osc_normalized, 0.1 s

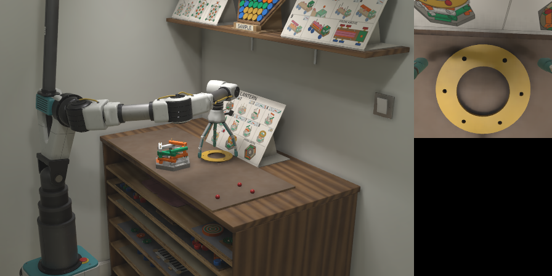R 657 -326 39, 0 0 -100, -56 -83 0, 175, tips 0 -94 200, 81 47 200, -81 47 199. Base. Camera -820 -2055 863, 60 73 -32, 77 -63 0

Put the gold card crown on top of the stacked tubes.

[-0.002, -0.001, -0.034, 0.000, 0.000, 0.000, -0.76, 0.000, 0.024, 0.000, -0.021, -0.013, 0.001, 0.021, -0.013, 0.001, 0.000, 0.000, 0.000]
